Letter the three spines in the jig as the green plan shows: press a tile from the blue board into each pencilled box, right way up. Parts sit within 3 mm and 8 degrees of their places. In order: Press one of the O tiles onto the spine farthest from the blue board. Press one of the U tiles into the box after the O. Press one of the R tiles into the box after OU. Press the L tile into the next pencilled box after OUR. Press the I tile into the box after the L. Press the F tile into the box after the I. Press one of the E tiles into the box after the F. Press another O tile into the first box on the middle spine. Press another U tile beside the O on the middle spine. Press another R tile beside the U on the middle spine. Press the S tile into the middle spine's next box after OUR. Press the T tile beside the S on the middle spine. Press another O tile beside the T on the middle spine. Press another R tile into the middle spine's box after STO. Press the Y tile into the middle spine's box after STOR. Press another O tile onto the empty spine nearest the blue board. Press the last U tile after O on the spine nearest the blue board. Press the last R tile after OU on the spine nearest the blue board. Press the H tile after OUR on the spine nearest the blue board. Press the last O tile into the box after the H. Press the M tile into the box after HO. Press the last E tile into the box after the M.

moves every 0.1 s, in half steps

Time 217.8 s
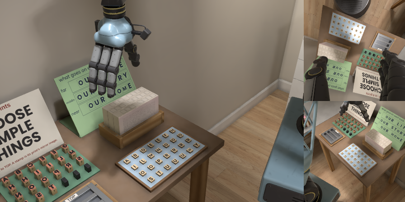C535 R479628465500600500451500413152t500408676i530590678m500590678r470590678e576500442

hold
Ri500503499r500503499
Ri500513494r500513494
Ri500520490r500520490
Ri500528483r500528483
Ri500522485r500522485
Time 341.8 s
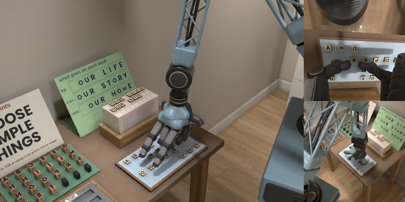C535 R521704470495600495428493431017t500479657i530622659m500520660r470624657e553523469

hold
hold
R500512500
R500526500
R498526500
R500518500t500501501i500503498m500498500
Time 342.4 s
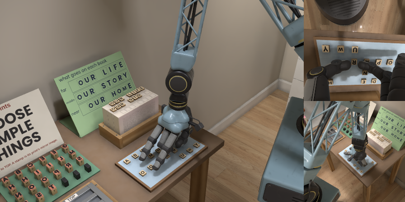C535 R521708470495600495428493431017t500479657i530622659m500520660r470624657e549526470

R502512500t500505501m500495500
R500508500m500495500
Rt500505500m500495500
Rt500499499m500499499
Rt500501498i500496504m500496497r500496504
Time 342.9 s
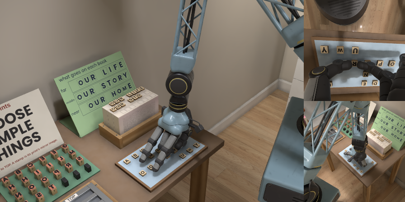C535 R521709470495600495428493430011t500482658i530624657m500516661r470624657e548527470

Ri500493506r500493506
Ri500493506r500493506
Ri500493506m500496499r500493506
Ri500492506r500492506
Ri500494504r500494504
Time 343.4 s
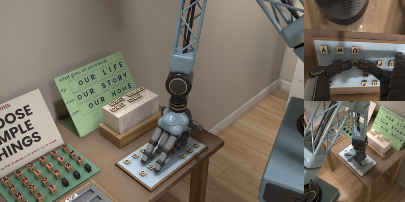C535 R521709470495600495428493430011t500482657i530615665m500516659r470615665e548527470

R500500500i500498501r500498501
R500494500i500497502r500498501
R500484502i500495503r500496503
R496468507t500502499i500495503r500495503
R492452517
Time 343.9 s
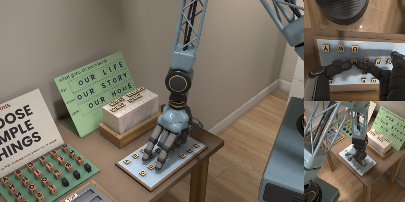C535 R520706470495600495428493430010t500482657i530608670m500515660r470609669e551524469

R483440533i500498501
R474434548498500502500i500498501r500498501
R468432557
R467432561498500502500
R465432562498500502500e555484511
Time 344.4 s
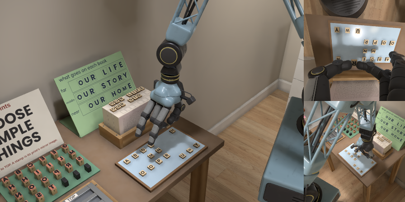C535 R513688483494600495429492430010t500482657i530605671m500515660r470605671e569516472

R464436564495500503500e545490511
R461444570e533498517
R458454575498500502500e521508527
R455470581498500502500
R455482583497500504500
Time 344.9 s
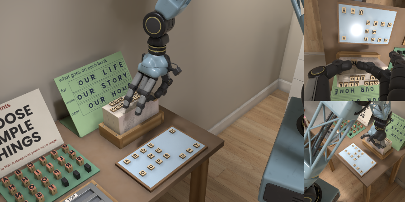C535 R503674502492599492429489430010t500482657i530605671m500515660r470605671e577517478

R458490575
R465494562
R472500545500500502500
R481506531
R492510517
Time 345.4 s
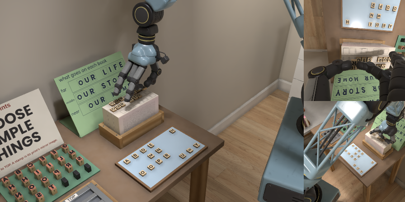C535 R494673518491599490429487431010t500482657i530605671m500515660r470605671e575524487

R497510505
R498506502
hold
R500502500
hold
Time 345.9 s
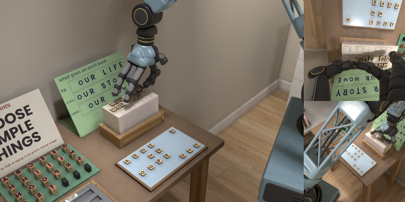C535 R494674519491599491429487431010t500482657i530605671m500515660r470605671e574525487

hold
hold
R502512498
R503522496
R500524498
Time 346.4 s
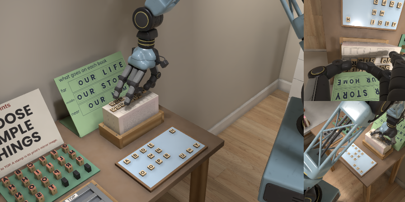C535 R494677518491599491429487431010t500482657i530605671m500515660r470605671e573526488

R500518498
R500512500
R500508500
R500504500
Rm500498499
Rt500501500m500499500
Rt500499500m500500501
Rm500501500
Rt500498500
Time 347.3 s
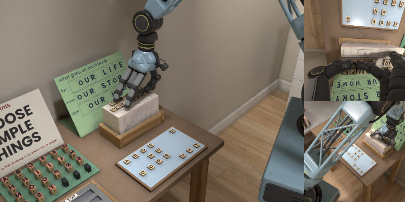C535 R494680518490599491429487430010t500481657i530605671m500515659r470605671e572528489

Rt500498500m500502500
Rm500502501
R500494500m500503501
R502488502m500503502
R508490510i500505497r500504497
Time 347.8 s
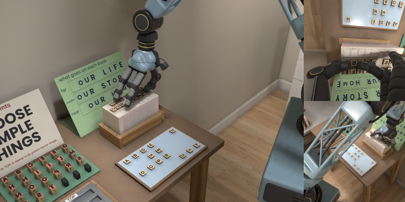C535 R494679518491599491429487431015t500480657i530605671m500517659r470605671e573527489

R515498515i500512492r500512492
R512510511i500514490r500514491
R505516503t500500501i500513491r500512492
Ri500508493r500508494
Ri500505496
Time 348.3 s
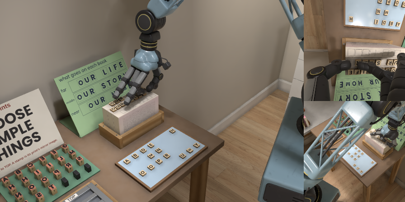C535 R496680520490599491429487430015t500479658i530621660m500518658r470621660e574528490

R502506502m500501502
hold
R500504500m500501503
R500492500
R502478498t500499500m500502504
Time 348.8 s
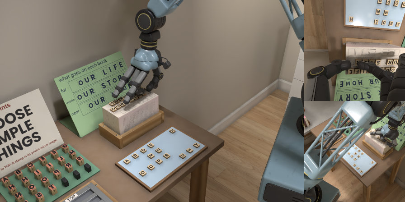C535 R496679520490599491429487431016t500479658i530624658m500519661r470623658e574528490

R515466485m500502502
R533466468m500500499r500501499
R553482450502500498500
R566500436i500501499
R572514429500500498500
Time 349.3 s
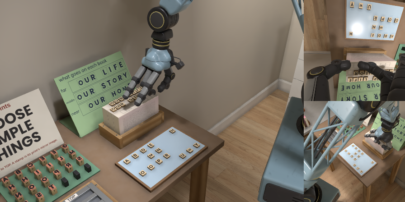C535 R509674508491599492429488430017t500479658i530624657m500519660r470624657e581518481

R572522429500500498500
R569532432501500496500
R564542436
R562548437503500496500
R564552438
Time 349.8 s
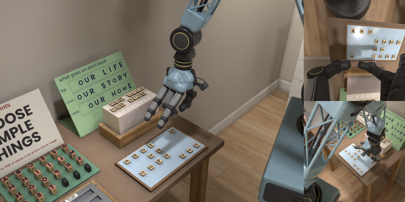C535 R527685490493600494429491430017t500479658i530625657m500519660r470624657e581513475

R562552435
R561552441500500498500
R551550451503500496500
R537548461
R521540476
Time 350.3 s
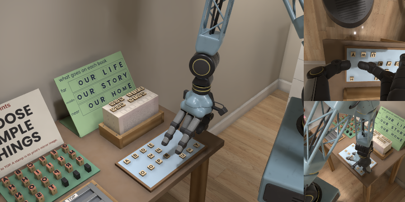C535 R540699476494600495429493430017t500479658i530625657m500519660r470624657e570516473

R512532490500500498500
R505522497
R500512498
R500506498
R500504500
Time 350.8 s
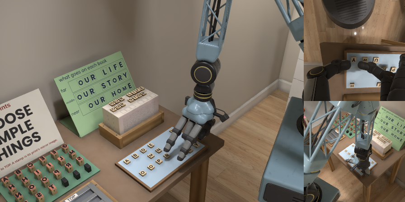C535 R541703476495600495429493430017t500479658i530625657m500519660r470624657e563520474

hold
hold
hold
R500512502
R500524502
R500526502
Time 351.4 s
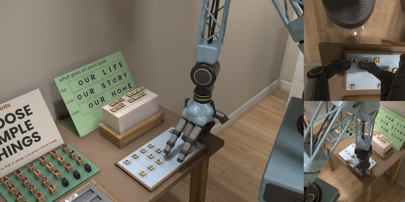C535 R541706476495600495429493430017t500479658i530625657m500519660r470624657e561523476

R500520500t500502500m500498500
R500512498t500505500m500495500
R500506500m500495500
R500502500t500504500m500495500
Rt500500499i500499501m500498499
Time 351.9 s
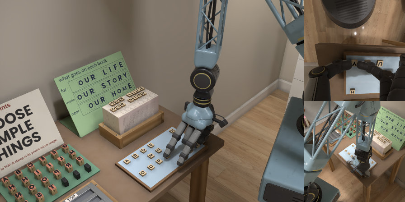C535 R541709476495600495429493430011t500482658i530625657m500516661r470624657e558525477

R500502500t500501498i500494505m500496497r500496504
Ri500493506r500493506
Rt500502499i500493506m500495498r500493506
Ri500492506r500493505
Ri500492506r500494504
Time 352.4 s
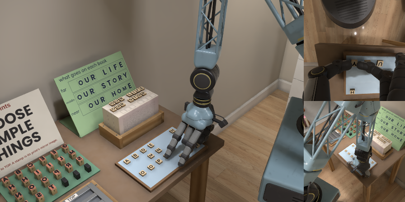C535 R541709476495600495429493430010t500482657i530617664m500516660r470617664e557525477

Ri500493505r500494504
Ri500494504r500492505
R502494500
R500484502i500497502r500492505
R492468509i500497501r500493504
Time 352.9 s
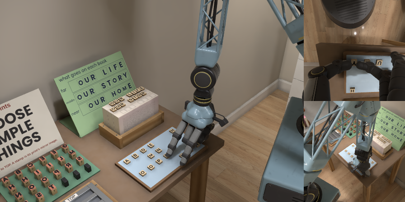C535 R541708476495600495429493430010t500482658i530608669m500515660r470610668e559524476

R482452519
R468440534i500498501
R453436550498500502500
R445436558
R444436562498500502500
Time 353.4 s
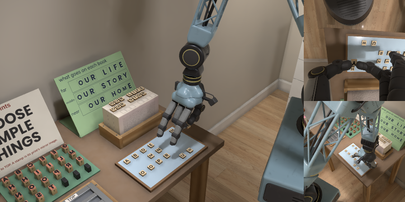C535 R531692486494600495429493430010t500482658i530605671m500514660r470605670e575516475

R441436561497500504500
R440438563
R440444565495500503500
R435452568
R432466574497500504500
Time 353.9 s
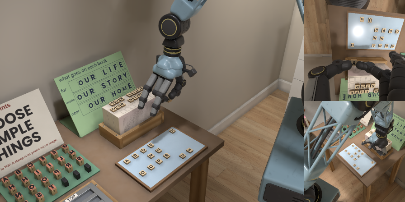C535 R515676504493599493429489430010t500482658i530605671m500514660r470605670e584515479

R430478573
R437488567
R448494557500502502500
R463502539499500504500
R476508526
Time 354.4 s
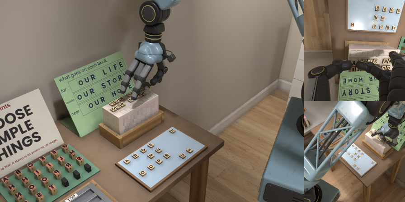C535 R500672520491599491429487431010t500482658i530605671m500514660r470605670e580523488

R487508514
R493508505
R498506502
R500504500
hold
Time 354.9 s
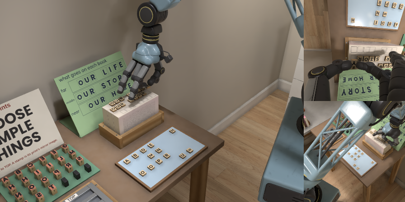C535 R498674522490599491429487431010t500482658i530605671m500514660r470605670e578526490

hold
hold
R500512500
R498524498
R498524498
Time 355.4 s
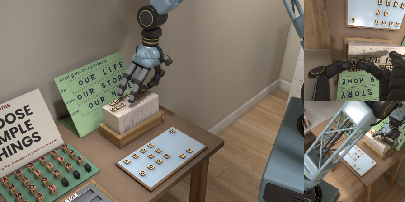C535 R498678522490599491429487431010t500482658i530605671m500514660r470605670e577527490

R500518498
R502512498
R500508500
hold
Rm500498499
Rt500501500m500499500
Rt500499500m500500501
R500504500m500501500
Rt500498500
Rt500498500m500502500
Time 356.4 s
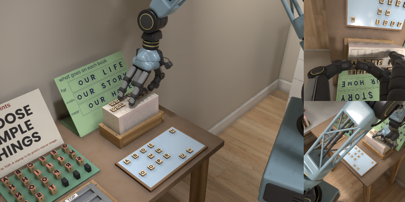C535 R498680522490599491429487431011t500481658i530605671m500515659r470605670e576528492

Rt500498500m500503501
R500494500
R502488502m500503502
R508490510i500505497m500502501r500505497
R515498515i500512492r500511493
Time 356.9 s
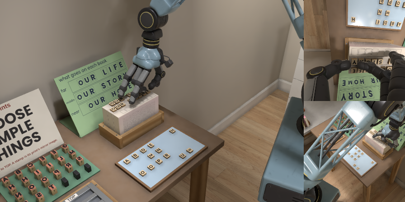C535 R499678523490599491429487431015t500479657i530606671m500518660r470606670e577527491

R514510513i500514490r500515490
R505516505i500513491r500513491
Ri500509493r500509493
R500506500m500501502
hold
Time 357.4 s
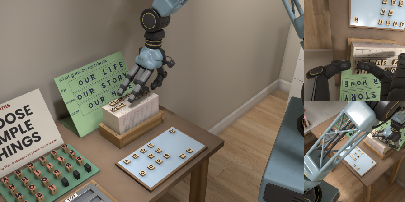C535 R500680524490599491429487431016t500479657i530623658m500518658r470623658e578528493

Rm500501503
R500504500
R500492500m500502504
R501478496m500503504
R502466478m500502501
R503464456500500498500m500500499
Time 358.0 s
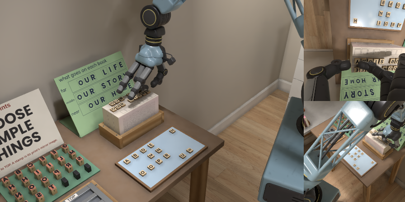C535 R501676522490599491429487431018t500479657i530624658m500520662r470624658e579525490

R500480429i500501499
R499498406501500496500r500501499
R500506398503500496500m500500499
R500506398503500496500
R500512398
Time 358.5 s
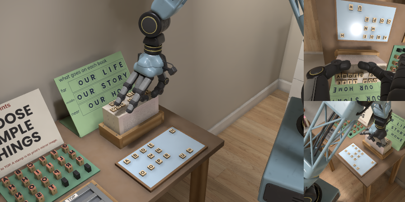C535 R501674498492599493429490431017t500479657i530624657m500519660r470625657e575517476

R500522400500500498500
R501534404503500496500
R500542408503500496500
R500548410503500496500
R500550412
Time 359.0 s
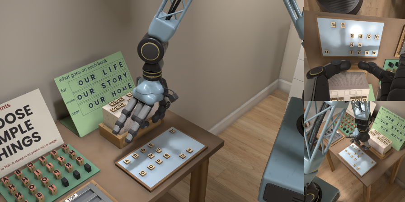C535 R500684472495600495428493431017t500479657i530624657m500519660r470625657e562516465

R500550412502500498500
R501550416503500496500e435518460
R500550429
R501548445500498498500
R501540465502498498500
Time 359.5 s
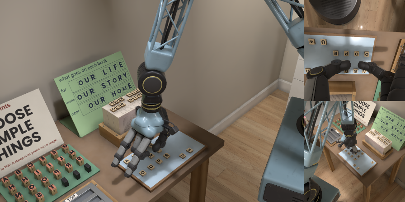C535 R500698452498600497428496431017t500479657i530624657m500519660r470625657e544521455

R499532484502500498500
R501522494
R500514500
hold
R500504500
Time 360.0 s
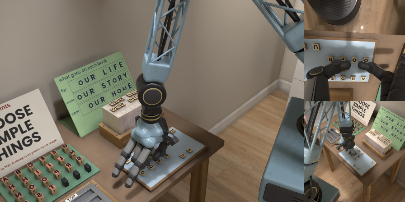C535 R500703450498600498428497431017t500479657i530624657m500519660r470625657e538525452

hold
hold
hold
R500512500
R498524500
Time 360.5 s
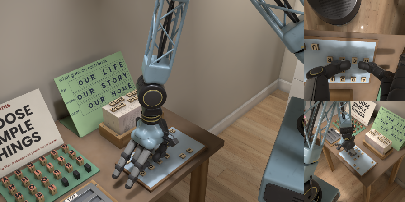C535 R500706450498600498428497431017t500479657i530624657m500519660r470625657e537526452

R498526500
R500518500t500501500m500498500
R502510500t500505500m500495500
R500508500t500504501
Rm500495500
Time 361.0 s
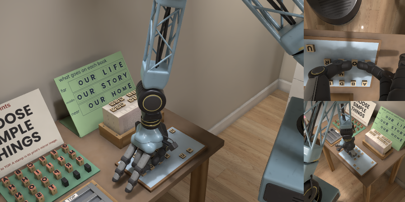C535 R500709450499600498428498431010t500482656i530624657m500516660r470625657e533529452

Rt500502501m500500501
Rt500499501i500499501m500497499r500498502
Rt500499500i500494505m500496498r500493506
Ri500493506r500493506
Ri500492506r500492506
Ri500492506r500492506
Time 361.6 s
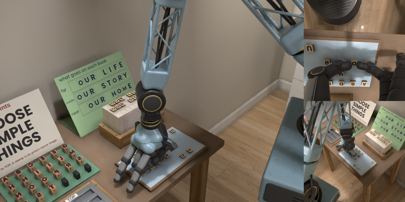C535 R500709450499600498428498430010t500482656i530618663m500515660r470618663e533529451

Ri500492506m500497499r500492506
R500504500i500492505r500492505
R500498500
R500486502i500496502r500495503
R496468507498500502500t500502500i500497502m500497499
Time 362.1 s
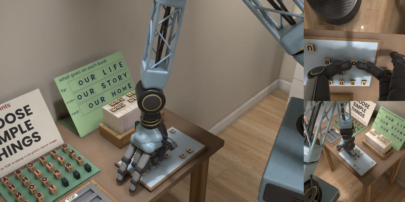C535 R500708450498600498428498431010t500481657i530607670m500514660r470607670e534528452

R492450517497500504500t500503499
R483438535497500504500
R474432550497500504500m500497499
R468430559495500503500
R467430563495500503500
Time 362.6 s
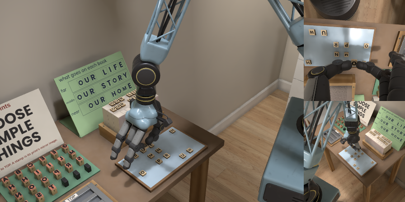C535 R494691460495600496428494431010t500482657i530605671m500515660r470606671e551520461

R464430566495500503500
R462432566495500503500
R459442573495500503500
R455454579497500505500
R458470575497500504500
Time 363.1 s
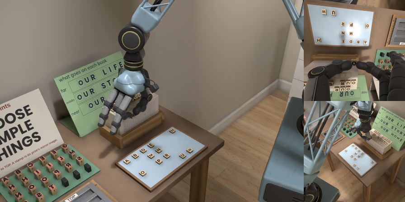C535 R484674479492599493429489431010t500482657i530605671m500515660r470606671e564518471

R464484566497500504500
R472498547497500504500
R481506533497500504500
R491508516
R496508509
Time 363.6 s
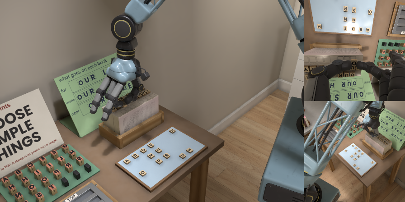C535 R477673491490599490429486431010t500482657i530605671m500515660r470606671e564523479

R500508502
hold
R500502500
hold
hold
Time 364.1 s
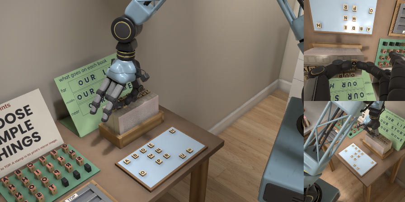C535 R477674491490599490429486431010t500482657i530605671m500515660r470606671e564524480

R498512502
R498522502
R498524502
R498518500
R500512498
